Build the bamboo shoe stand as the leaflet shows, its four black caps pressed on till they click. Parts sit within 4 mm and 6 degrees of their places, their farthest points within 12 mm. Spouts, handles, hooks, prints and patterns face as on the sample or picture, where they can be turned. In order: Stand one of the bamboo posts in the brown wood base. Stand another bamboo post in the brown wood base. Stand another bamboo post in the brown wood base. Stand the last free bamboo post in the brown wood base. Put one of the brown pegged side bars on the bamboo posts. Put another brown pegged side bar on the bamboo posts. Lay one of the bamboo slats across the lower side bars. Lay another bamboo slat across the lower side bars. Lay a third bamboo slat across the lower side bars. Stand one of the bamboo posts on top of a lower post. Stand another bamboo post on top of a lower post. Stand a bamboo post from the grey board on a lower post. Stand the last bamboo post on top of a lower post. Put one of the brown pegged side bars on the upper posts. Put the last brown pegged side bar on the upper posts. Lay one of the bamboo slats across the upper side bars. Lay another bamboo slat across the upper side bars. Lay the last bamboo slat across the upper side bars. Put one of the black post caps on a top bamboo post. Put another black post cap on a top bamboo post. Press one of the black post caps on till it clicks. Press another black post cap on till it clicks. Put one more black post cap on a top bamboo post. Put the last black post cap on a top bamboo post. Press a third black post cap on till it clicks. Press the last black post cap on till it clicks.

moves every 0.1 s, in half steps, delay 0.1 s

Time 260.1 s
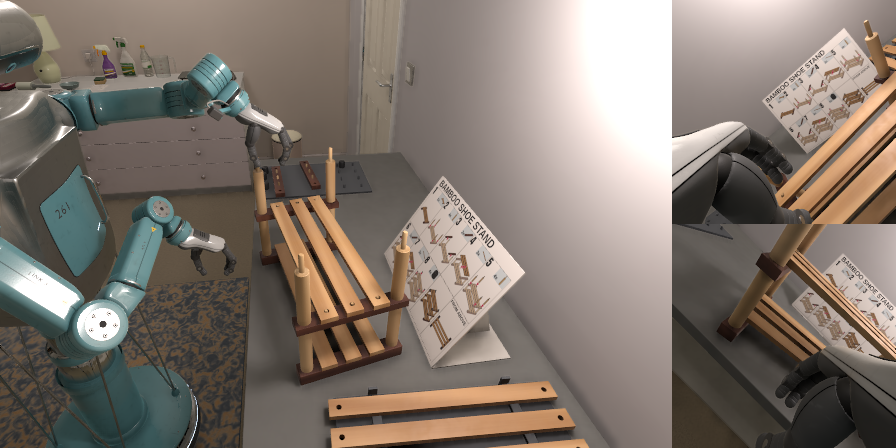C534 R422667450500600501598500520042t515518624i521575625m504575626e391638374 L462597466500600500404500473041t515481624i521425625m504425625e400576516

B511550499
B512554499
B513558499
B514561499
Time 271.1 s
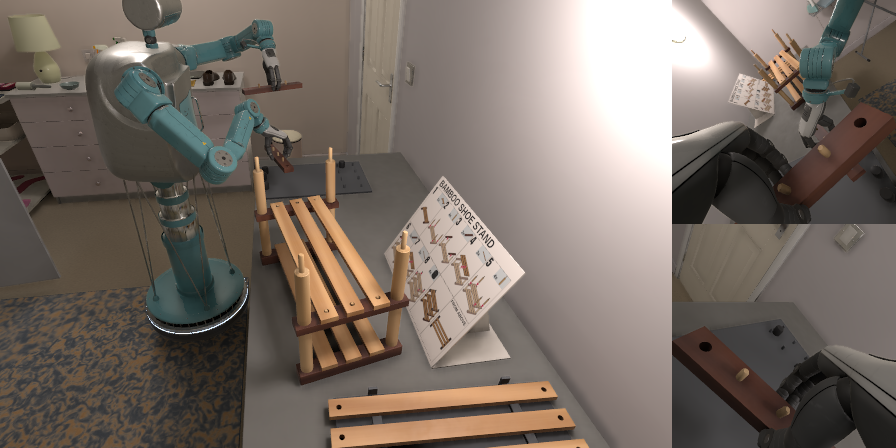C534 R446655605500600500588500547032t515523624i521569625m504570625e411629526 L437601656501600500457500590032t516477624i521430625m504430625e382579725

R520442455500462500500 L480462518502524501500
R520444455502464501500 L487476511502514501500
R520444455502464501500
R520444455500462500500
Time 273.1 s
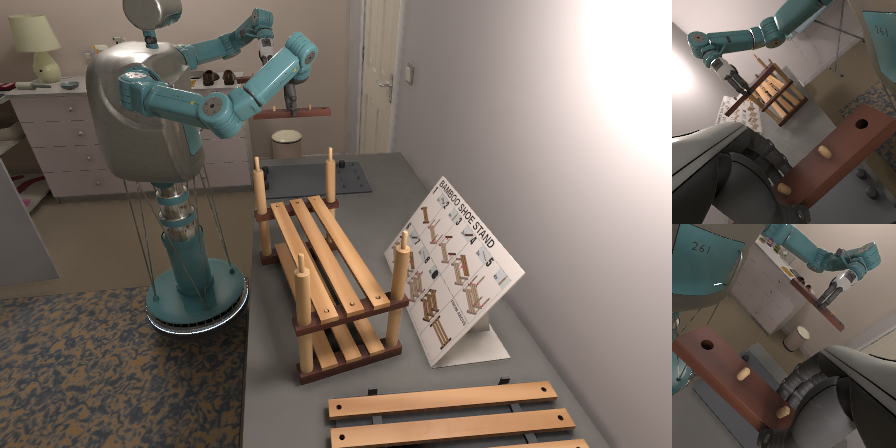C534 R467595557500600500470500595032t516523624i521569625m504570625e425582507 L433593659500600500470500596032t515477624i521430625m504430625e381577725

R503490492
hold
hold
hold
hold
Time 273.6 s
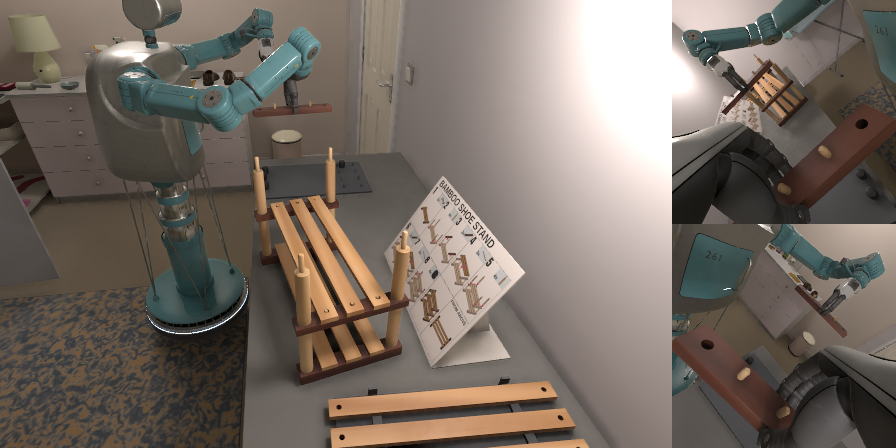C534 R468593556500600500468500595032t516523624i521569625m504570625e425580507 L433593659500600500471500596032t515477624i521430625m504430625e381577725

R500500500
B500496500
B501490500
B502484500
B503478500
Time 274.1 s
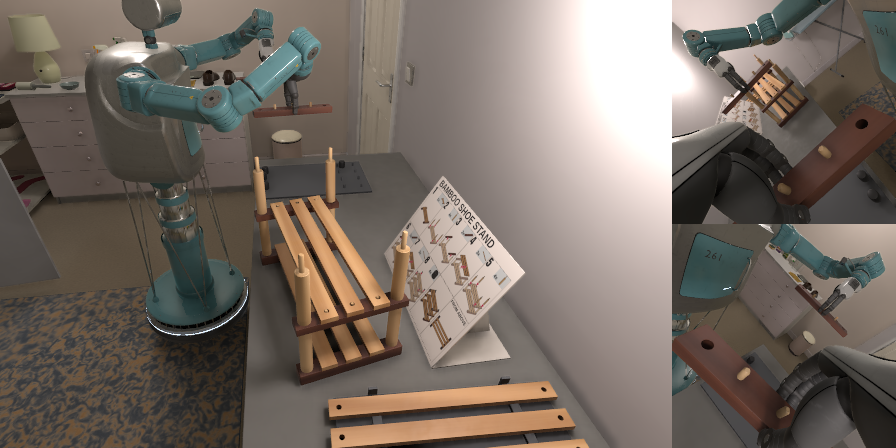C534 R468593554500600500468500595032t516523624i521569625m504570625e425580506 L434593657500600500470501596032t515477624i521430625m504430625e382577723

B503471500
B504465500
B505460500
B505454500
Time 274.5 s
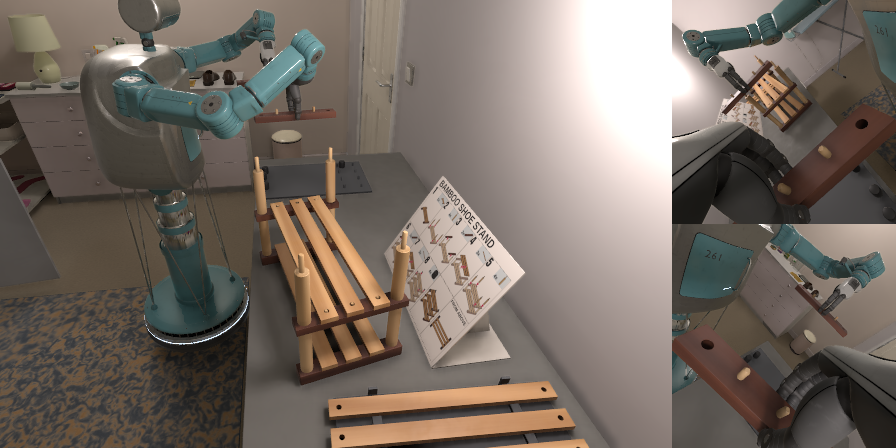C534 R471593540500600500468500595032t516523624i521569625m504570625e428580494 L437593643500600500470500596032t515477624i521430625m504430625e385577711

Lt502483496m500506499 B505449500
L500498497 B506445500
B507442500
B507438500
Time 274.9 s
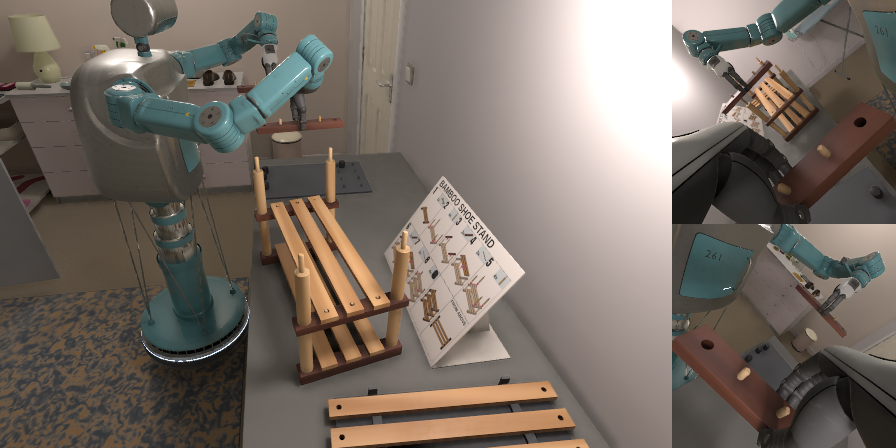C534 R477593517500600500468500595032t516523624i521569625m504570625e433580472 L442593620500600500471500596032t516477624i521430625m504430626e390577690

B508435501
B508433501
B508431500
B508430500
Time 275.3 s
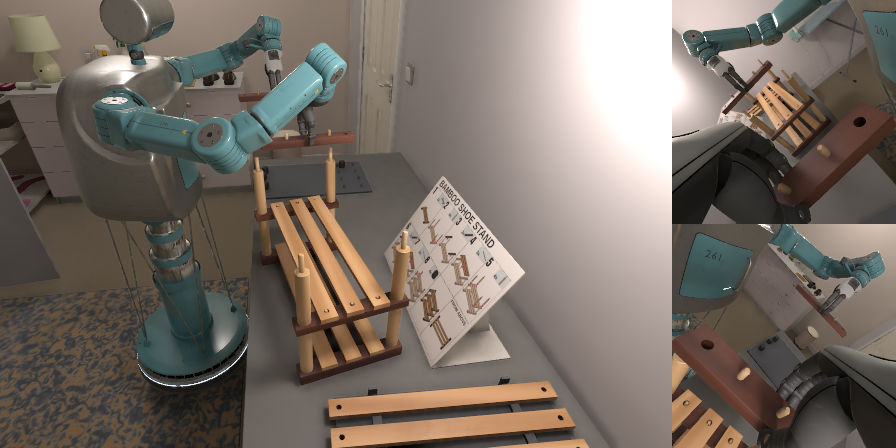C534 R484593489500600500468500595032t516523624i521569625m504570625e440580444 L449593592500600500470500595032t516477624i521430625m504430626e396577661

B508430500
B508430500
B508430500
B507432500
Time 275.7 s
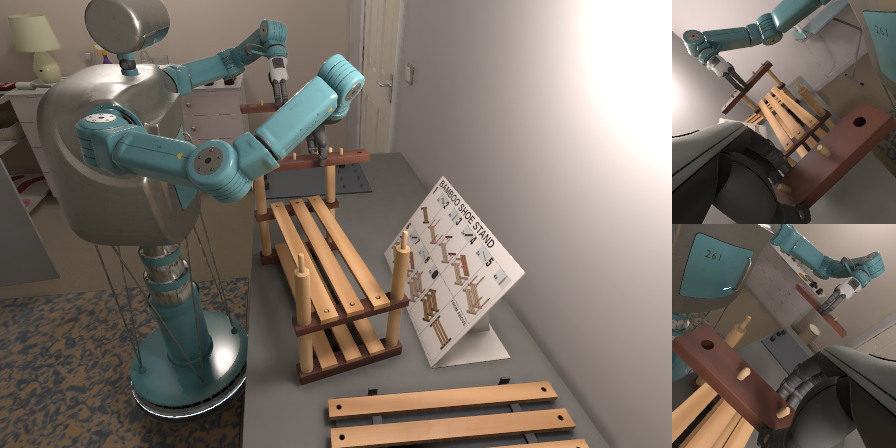C534 R491593458500600500468500595032t516523624i521569625m504570625e447580413 L457593561500600500470500596032t516477624i521430625m504430626e404577631

B507434500
B507437500
B507440500
Rt500517496m500494498 B507443500
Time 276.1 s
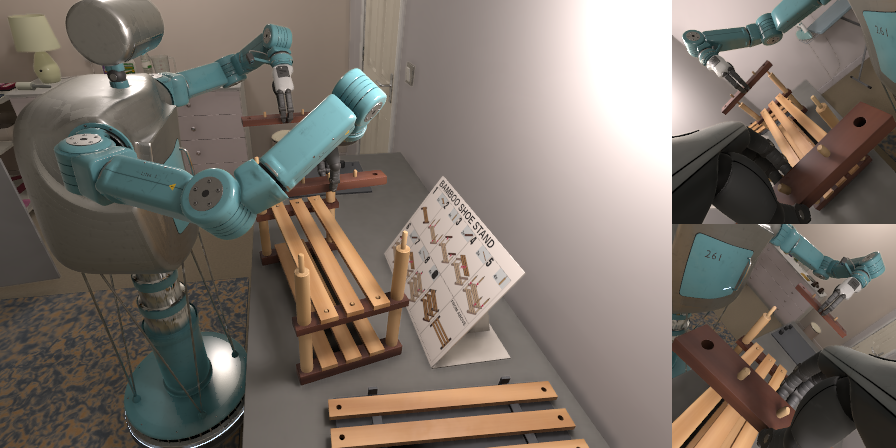C534 R498593429500600500468500595032t516523624i521569625m504570625e454580384 L464593532500600500470500596032t516477624i521430625m504430626e411577602

B506447501
B505452501
B505457500
B504463500
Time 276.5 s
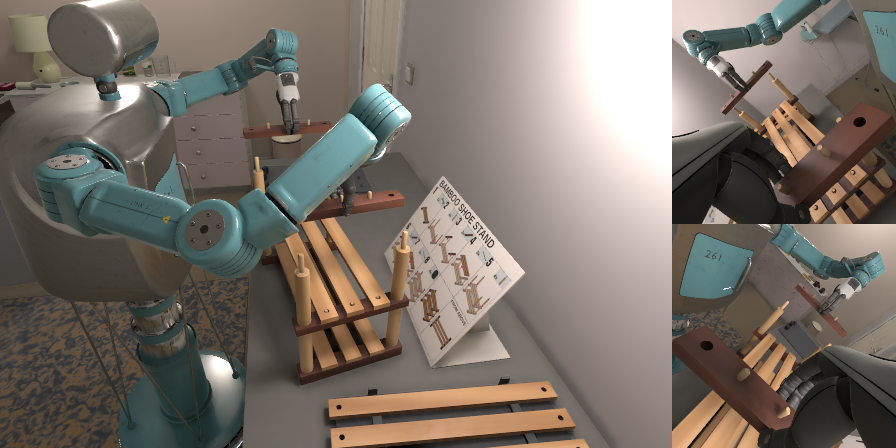C534 R504593405500600500467500595032t515523624i521569625m504570625e461580356 L469593508500600500470500595032t516477624i521430625m504430626e417577574

B504469500
B503474500
B502480500
B501487500
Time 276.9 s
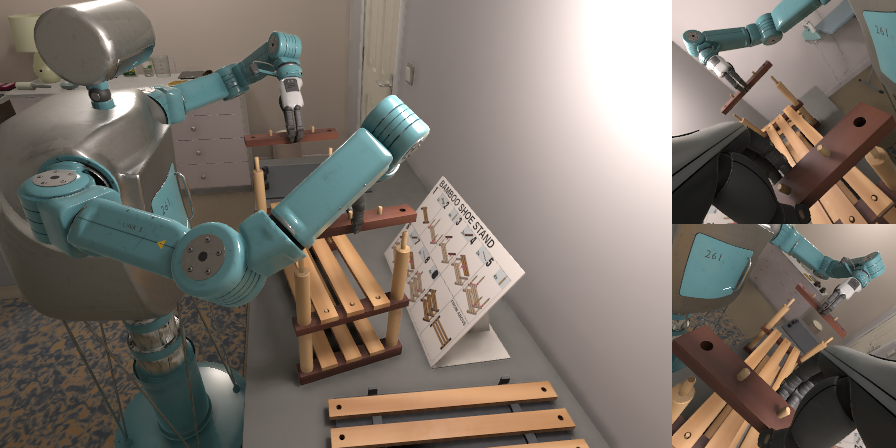C534 R507593394500600500467500595032t515523624i521569625m504570625e464580346 L472593497500600500470500595032t516477624i521430625m504430626e420577564

B501494500
hold
hold
hold
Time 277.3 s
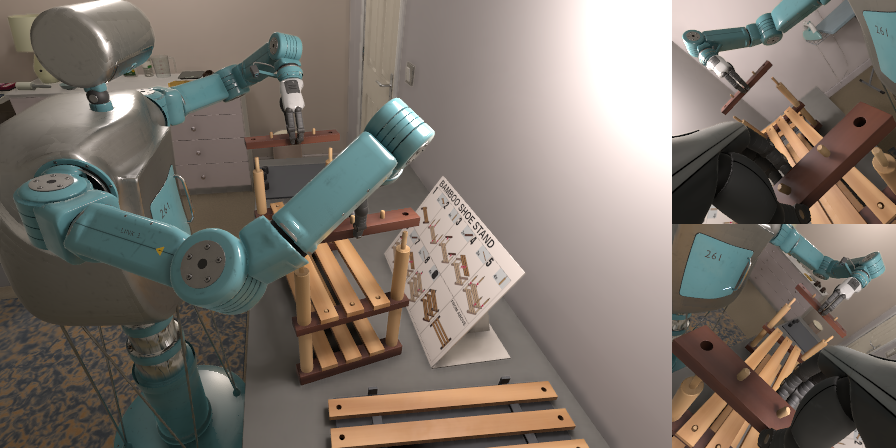C534 R507593392500600500467500595032t515523624i521569625m504570625e464580343 L473593495500600500470500595032t516477624i521430625m504430626e420577560

hold
hold
hold
R502500501 L500502500
R504510505501498498500t502525493i500484496m500491497e500496497 L500510503501500498500t501475493i500516496m500509497
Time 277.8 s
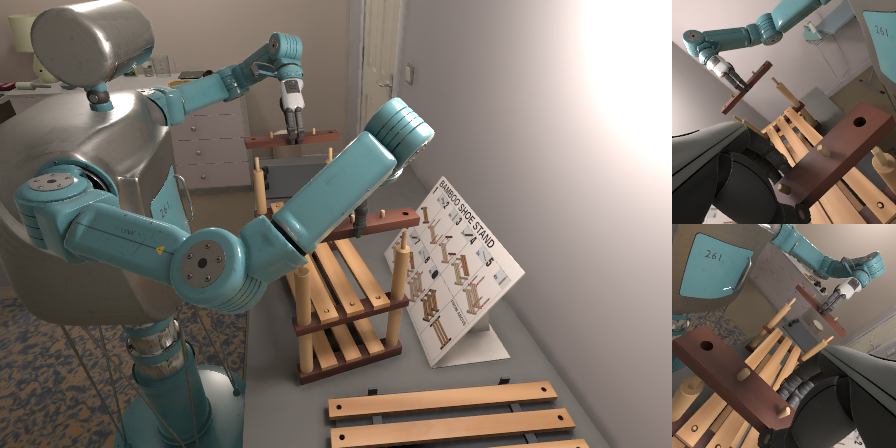C534 R507593392500600500467500595032t515523624i521569625m504570625e464580343 L473593495500600500470500595032t516477624i521430625m504430626e420577561

R506520509t503530490i500481494m500489496e496500495 L499520504t502470490i500519494m500511496
R507524510501498498500t503532490i500480494m500488496e498506499 L501522506500500497500t502468490i499520494m500512496
R507520510502498497500e500508500 L501520506501500496500t503468489
R505512506m501488496 L500512503
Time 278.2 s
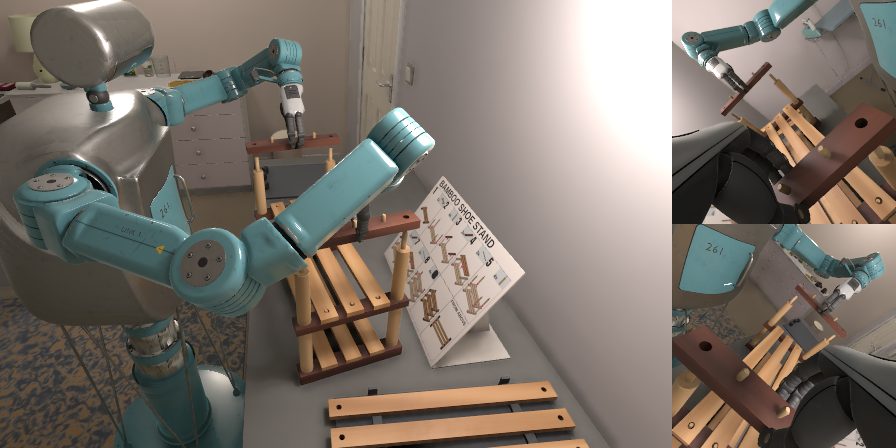C534 R509598394501600501466500594031t515523624i522569625m503569625e464580343 L473597496502600500470501595031t515477624i521431625m503430625e419578561

hold
R500500500 L500500500
hold
hold
hold
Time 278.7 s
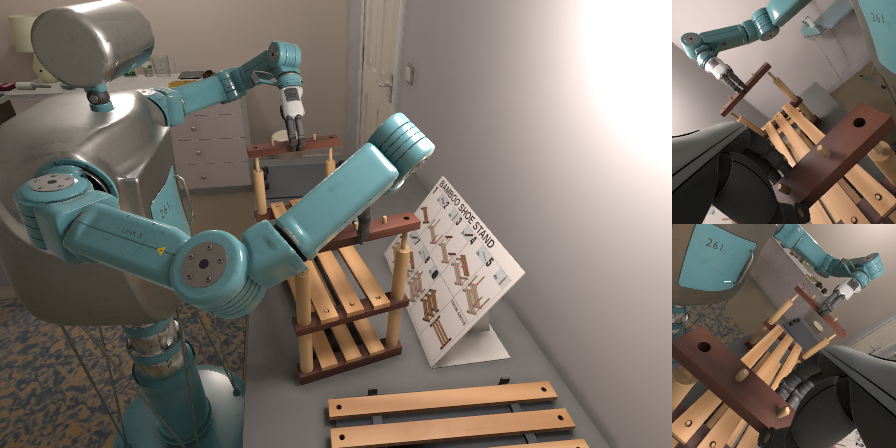C534 R509599394502600501466500594031t515523624i522569625m504569625e464581343 L473598496503600501470500595031t516476624i521431625m503430625e418579562

R500502500 L498502499499502502500
R500506500499504502500 L497506500
R500508500 L499510502499502502500
R500510500497502500500 L500510500
R500510500 L500510500499500502500
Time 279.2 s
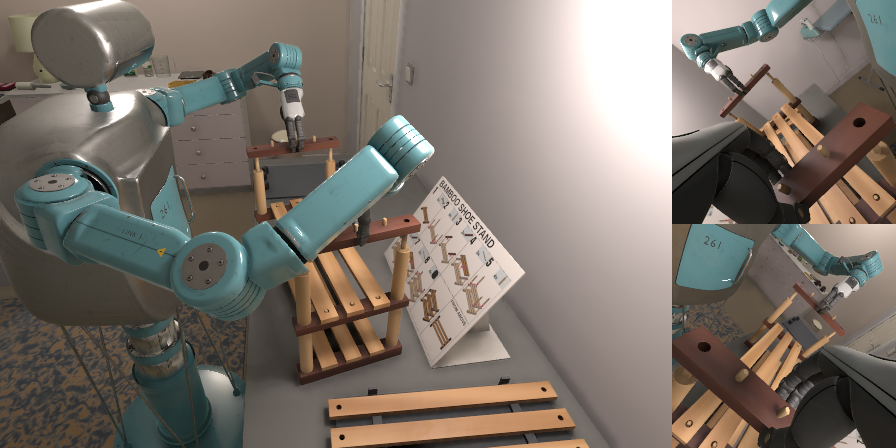C534 R509600394501600501467500595031t515523624i522569625m504569625e464582342 L473600496502600500471501596031t516476624i521431625m503430625e418580562

R500510500 L500510500
R500510500 L500510500
R500510500 L500510500
R500510500 L500510500
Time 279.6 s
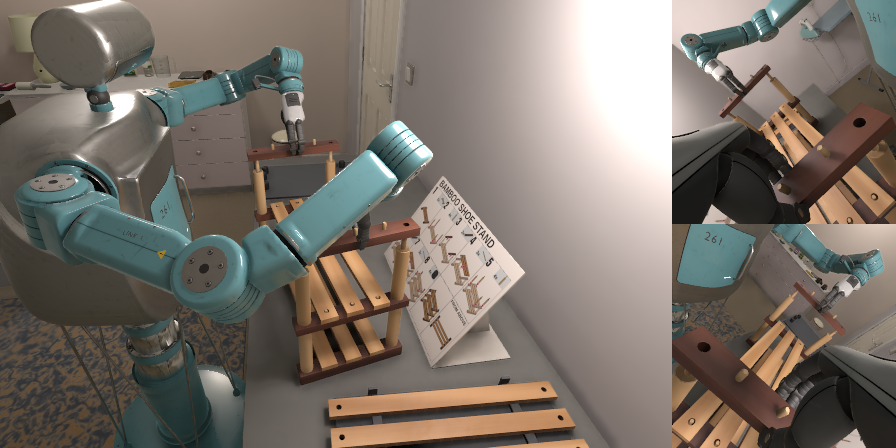C534 R509602394502600500468501595031t515523624i522569625m504569625e464583342 L473602496501600499471501596031t516476624i521431625m503430625e417581562

R500510500 L500510500
R500510500t504532489i498480494 L500510500
R500510500 L500510500
R501508498 L500510500
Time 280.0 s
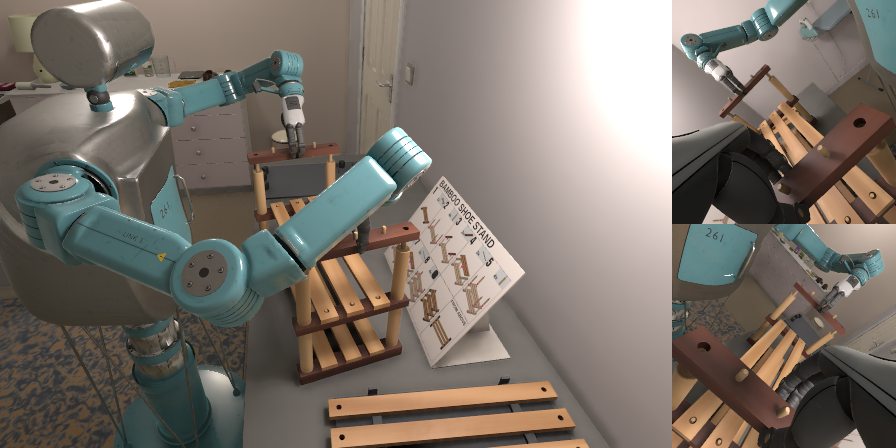C534 R509604394502600500468501595031t515523624i522569625m504569625e464584342 L473604496501600499471501596031t516476624i521431625m503430625e417582562

hold
R500502500 Lt502469489i500521493
hold
hold
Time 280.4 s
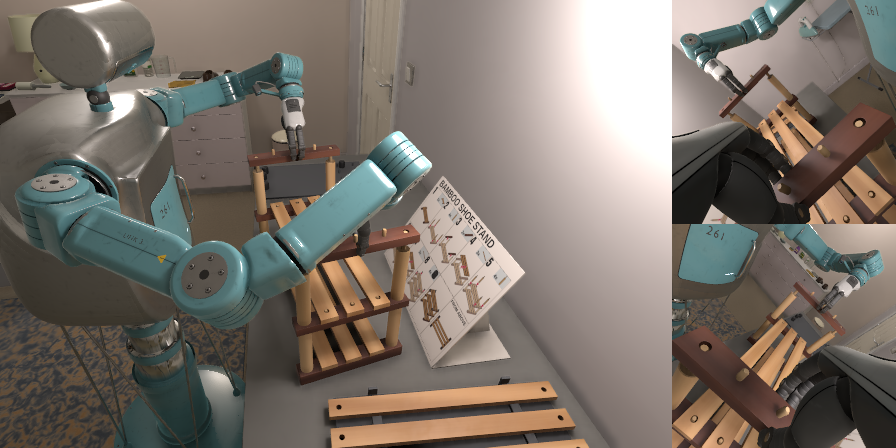C534 R509605394501600500467501595031t515523624i522569626m504569625e464584342 L473605496501600499471501596031t516476624i521431625m503430625e417582563

hold
hold
L499500502
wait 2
Rt504533488i499479493 Lt502468488
R500504500t504534488i499478493m500487496 L500506500500498500500t502467488i499522493m501513496
R500508500 L500508497500496500500
R500510500500498500500m500487495 L500508497500494500500m501513495
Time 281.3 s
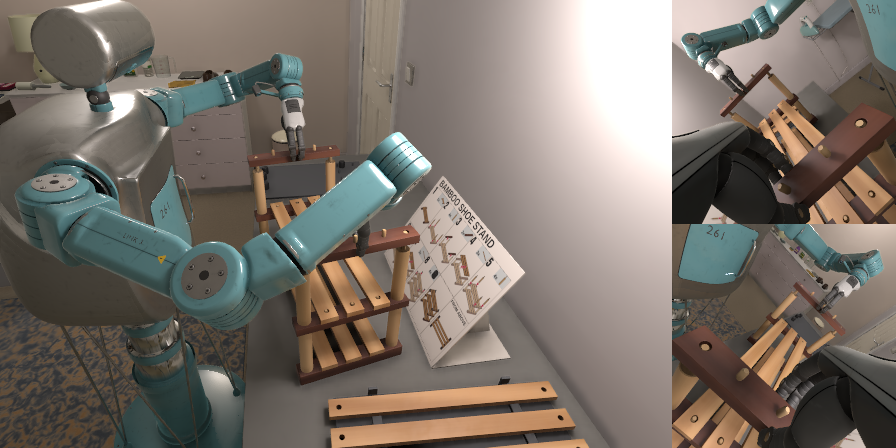C534 R509606394501600500467501595031t516523624i522569626m504569625e463585342 L473606496501600499470501595031t515476624i522431625m503430626e416582563

R500510500 L500510497500494500500
R501512498500498500500 L501510496500494500500
R503512500 L499512494
L498512496500498503500
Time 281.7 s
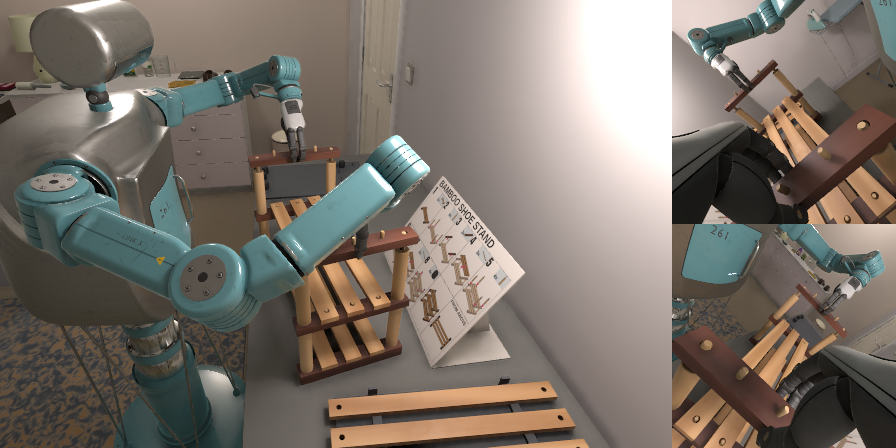C534 R509607394502600500466501594031t517523625i522569626m503569625e463585341 L473606495503600499465502594031t513477624i522431625m504430625e416582563

R504510501
R504512501 Lt506466488
L497512498
L497514498
R504514501
L498512499t507466488
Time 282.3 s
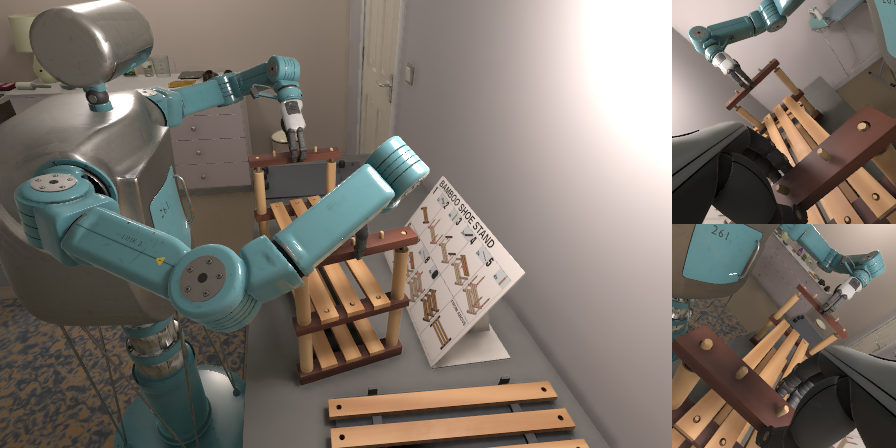C534 R509607394502600500466501594031t518523625i522569626m503569625e463586341 L473607495502600499465502593031t513476624i522431625m504430625e416582563

Rt501534487m501488496
R507512500 L498514499
hold
Lt508466488
hold
R504510501500500500500
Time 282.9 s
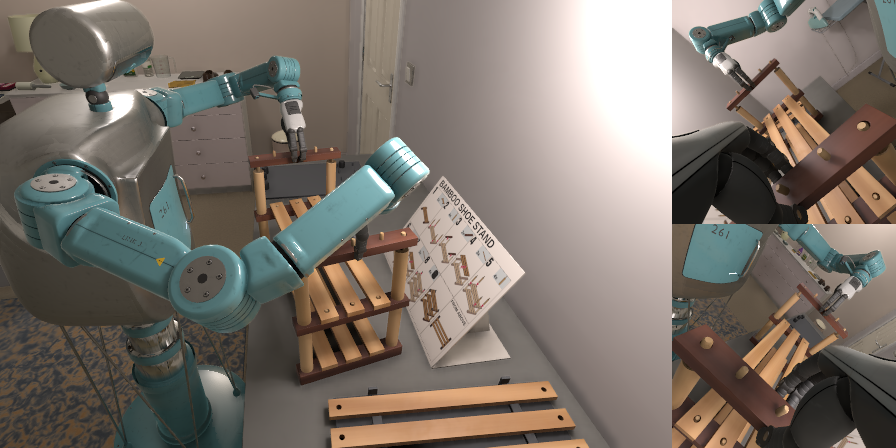C534 R509607394502600500466500594031t518523624i522569626m504569625e463586341 L473607495502600499465501594031t513477624i522431625m504430625e416582563

hold
Rt500535487i498477492 Lt509465487i498522492m500514495
R507512500500498500500t500536487 L494514498500498503500t509464486i498523492
R510514500500496500500 L493516500500494503500
R512516501499494502500 L493518500500494503500
R513516502499494502500 L494518501500494503500t510464486
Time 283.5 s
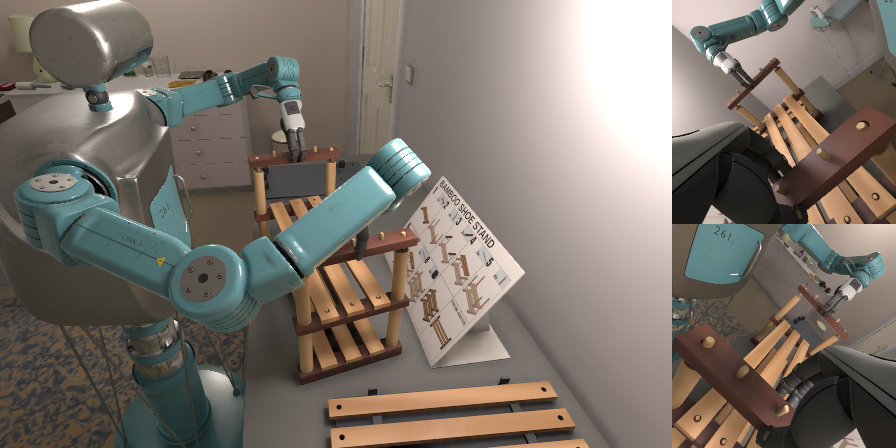C534 R509607394502600501464500593031t518523624i522569626m504569625e463586342 L473607495502600499463501593031t513476624i521431625m503430625e415582563

R513518502500494500500t501536487i498476492 L492518501500492503500t506464486
R512514501500494500500 L492518501500492503500
R509510501 L490518500
R509514501
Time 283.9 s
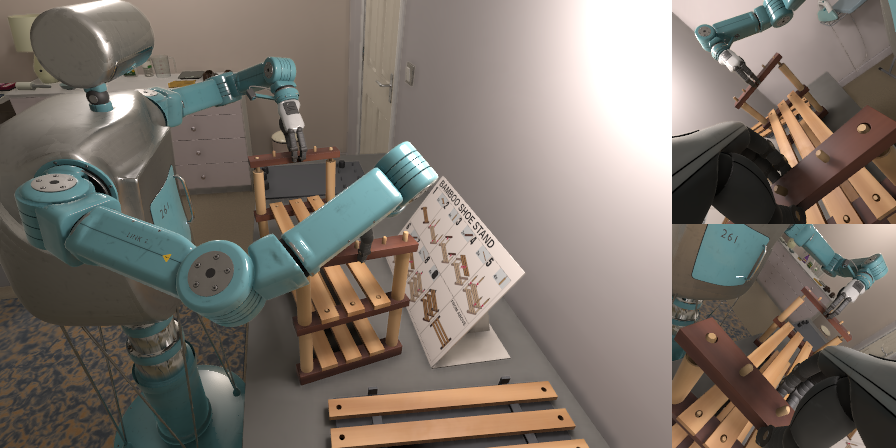C534 R510609394501600501460500592031t518523624i522569626m504569625e465585344 L472607496503600499458502591031t511476624i521432625m503429625e413582564

R507516500
R507516500 L496518499
hold
R507516500 L496520499
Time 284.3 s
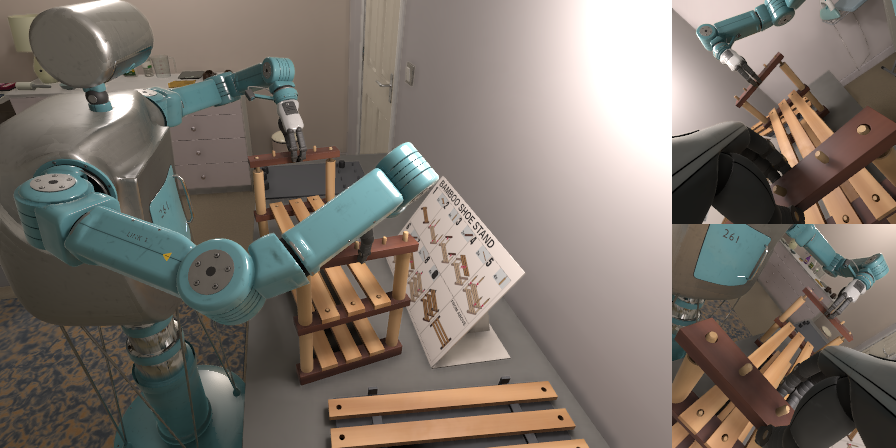C534 R510609394501600500460500591031t519523624i522569626m504569625e465586344 L472607496503600499457502590030t510476624i521431625m503429625e413582564

hold
hold
R504508501t500531489i498479493m500489496 L500510500t507469490i500520494m502512496
R500502500t500513497i499491498m500495499 L503504500t503487497i500508498m501505499
R500500500t500499500i501500500m500501500 L506500499500500503500t499500500i499500500m499500500
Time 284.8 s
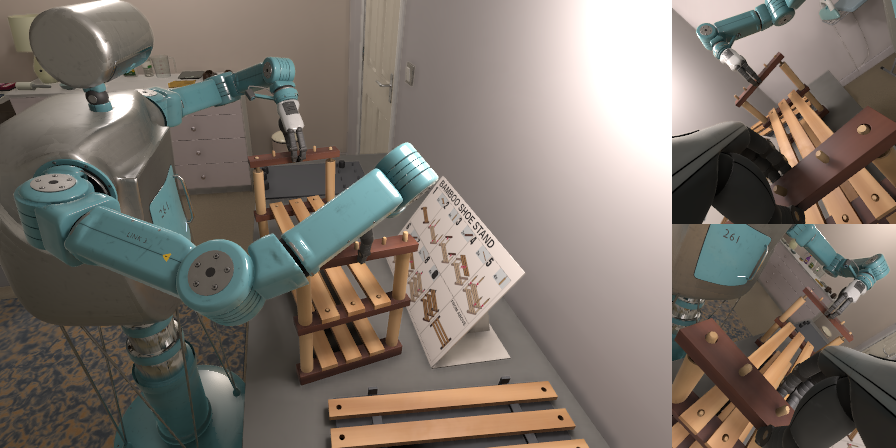C534 R510609394501600500460500591031t518523624i521569626m504569625e465586344 L472607496502600499457502590031t511476624i521431625m503429625e413582564

R498498499i501501500 L504496501t499501500i499499500m499499500
Rt500499500i500502500m500502500 Lt499501500i500498500m499498500
R500496500t500499500i500502500m500502500 L502494501t500501500i500498500m500498500
R500480500t500497500i500504500m500504500 L502484501t500502500i500497500m500496500
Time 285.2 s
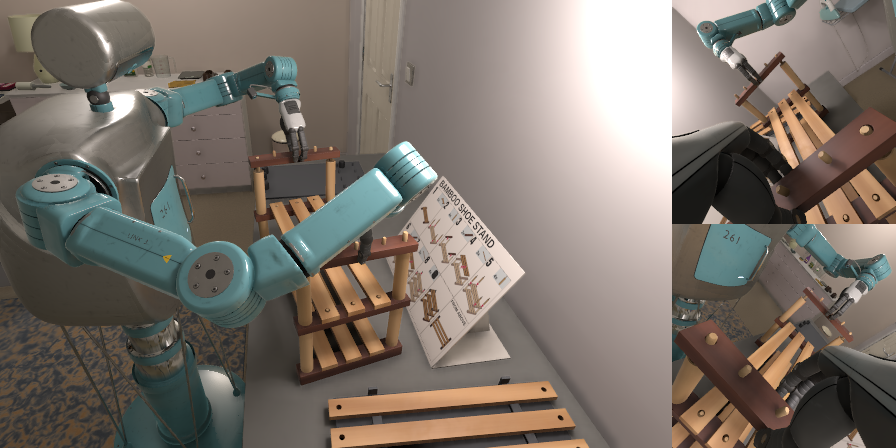C534 R510609394501600500460500592036t518521625i522572626m504571625e464586343 L473606496501600499457501590036t510479624i520429625m503427626e414582564

R498468499t500497500 L500472500t500503499m500497500
R494476495500506500500i500502500m500502500 L501476498500506503500i500499500m500499500
R490490493499512502500t498500500i499500500 L503486500500512503500t503501500m501501500
L504496501502514504500t504500501i501500500
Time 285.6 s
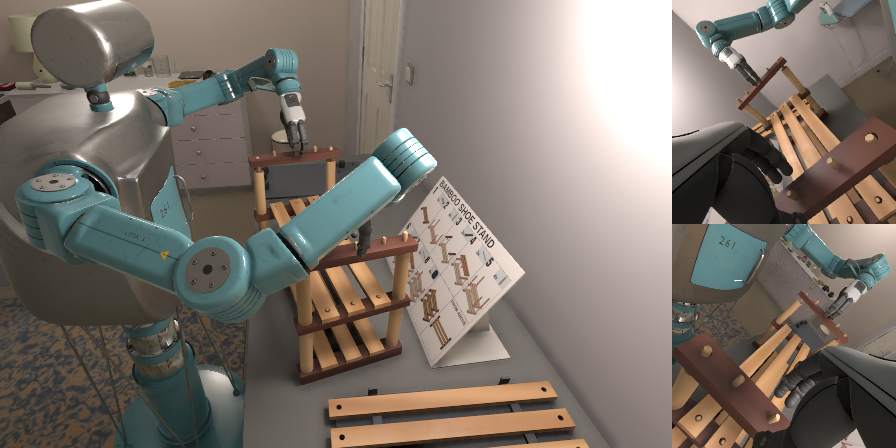C534 R509604393501600500463500593042t518518625i522575626m504574625e464584343 L473602496501600500460501592041t510482623i520427625m503424626e416581563

R498502499t498502500 L504500501502514504500t504499501
Rt498501500 L504502501m501501500
Lt502499500
R498500499
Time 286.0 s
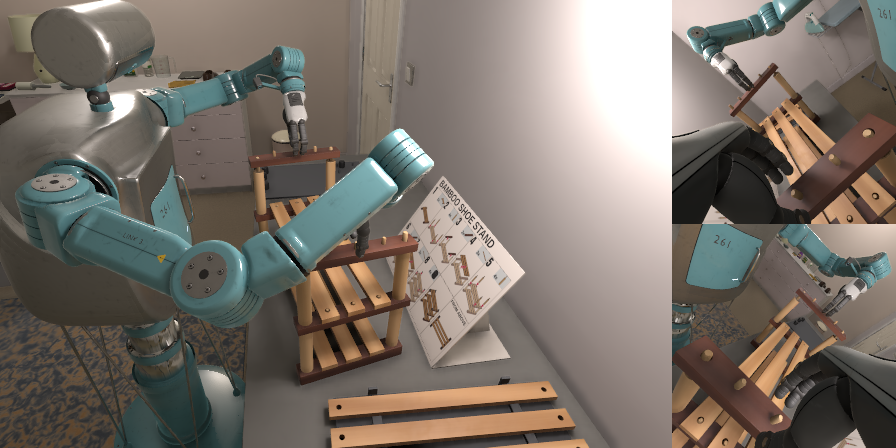C534 R508604392501600500465500594040t516519625i521574626m504574625e464584342 L474601496499600500467499594040t514481624i521427625m504426626e419581561

hold
Rt500503500i500496500m500497500 Lt500498500i500503500m500504500
R502504501t500505500i500494500m500495500 L497504500t500495500i500505500m500506500
Rt500505500i500493500m500495500 L497506500i500505500
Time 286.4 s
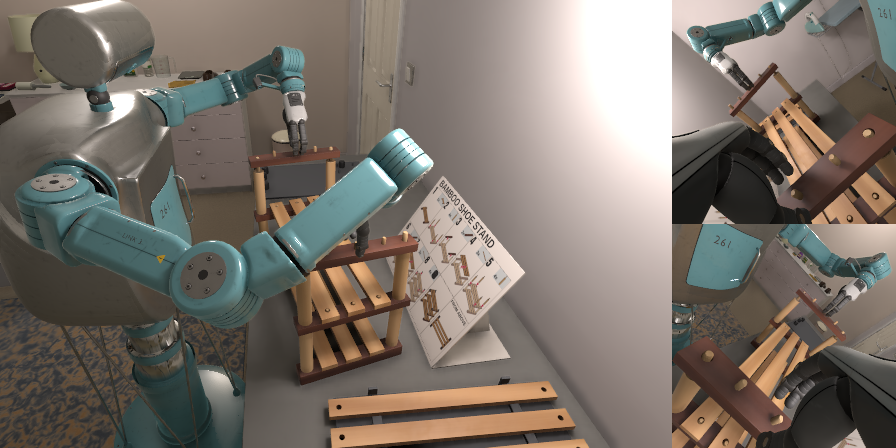C534 R508604392501600500465500594037t515520625i521573626m504573625e463584342 L474602496499600501467499594037t515480624i521428625m504428626e419581561

R502504501t500505500i500493500m500495500 L497506500t500496500i500505500m500506499
Rt500505500i500493500m500495500 L497506500t500496500i500505500m500506500
R500504500t500505500i500493500m500495500 L497504500t500496500i500505500m500506500
Rt500505500i500493500m500495500 Lt500496500i500505500m500505500
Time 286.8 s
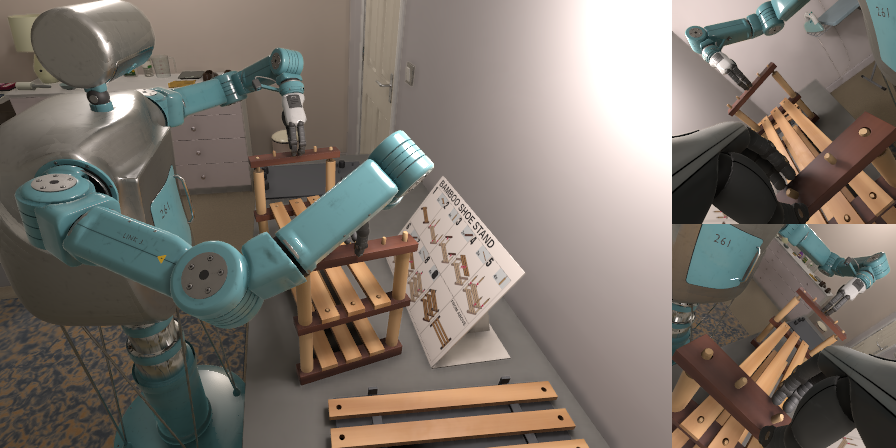C534 R509604392500600500465500594024t515526625i521564626m504566625e464584342 L473603496499600501467499594025t515475624i521434625m504435625e418581562

Rt500505500i500493500m500495500 Lt500496500i500501500m500506500
Rt500505500i500493500m500495500 Lt500496500m500506500
Rt500505500i500493500m500494500 Lt500496500i500499500m500505500
Rt500505500i500493499m500494500 Lt500496500m500506500
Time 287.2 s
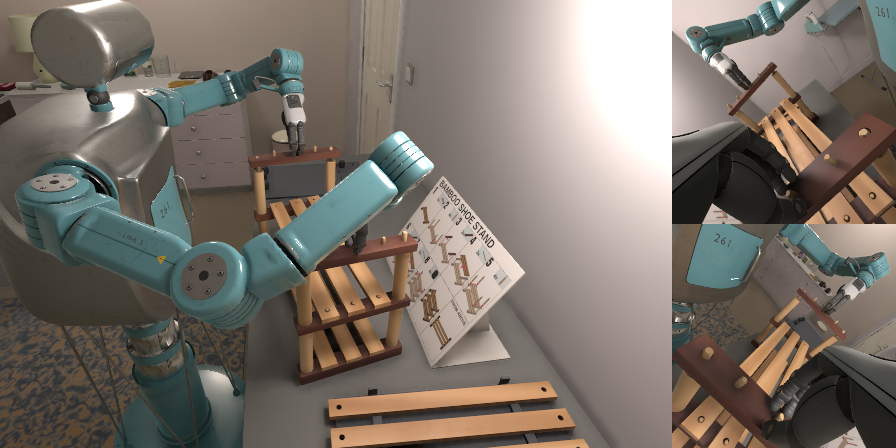C534 R508605392500600500465500594011t516532625i521556626m504560626e464585342 L473603496499600501467499594016t515470624i521436626m504442626e418581562

Rt500505500m500494500 Lt500496500m500506500
Rt499505500m500494500 Lt500496500m500506500
Rt499505500m500499500 Lt500496500
R502504501t500506500m500501499 L498504499t500496500m500501499
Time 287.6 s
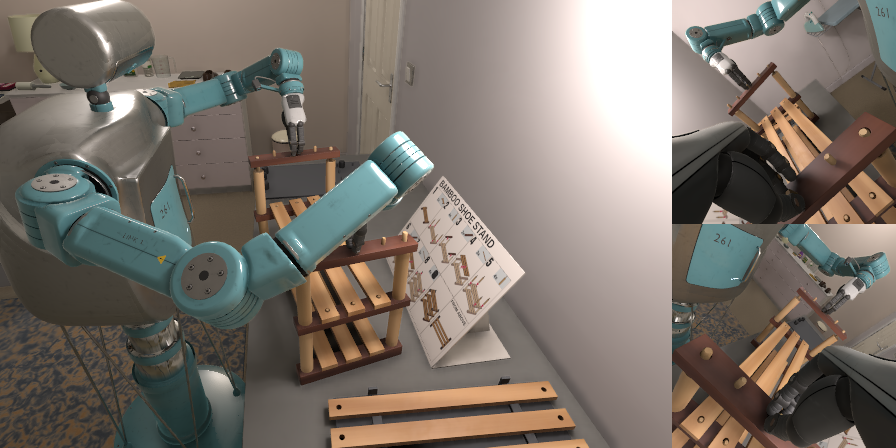C534 R509605393501600500465500594000t515537625i521550625m504555626e464585342 L473603496499600501467499594009t515466624i521436626m504448626e418581562

R503510502t500503499i500499500m500497499 L495510496t500499500i500501500m500502499
R505514504t500506497i499496498m500494498 L494516495t500496499i500504499m500503499
R506518505t500509496i499492497m500492498 L494520495t501492497i499507498m500504498
R506522505t500511496 L494524495t502488496i499508498m500504498
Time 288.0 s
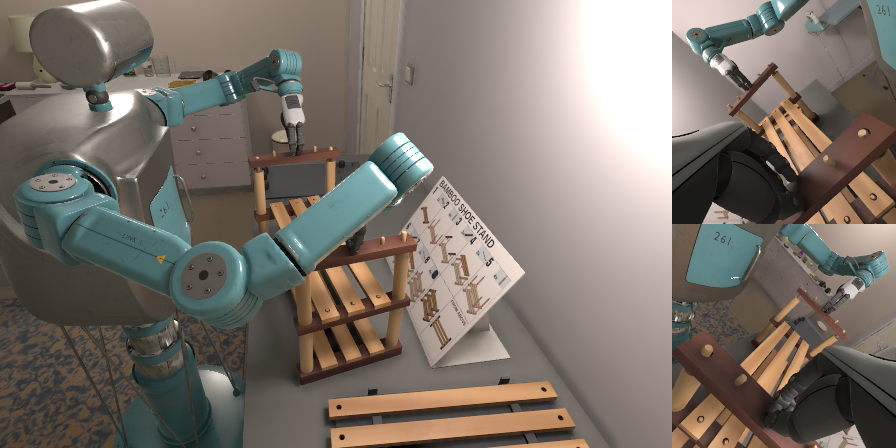C534 R509605393501600500465500594000t516540624i521550625m504553626e464585342 L472604496499600501467499594007t515465625i521437625m504449625e418581562

R509524504i499493497 L496514495t501490497i500505499
R510526503i499493497 L496518495t501490497m501504499
R510528503t500511496 L497522498i500501499
L497524498m501504499
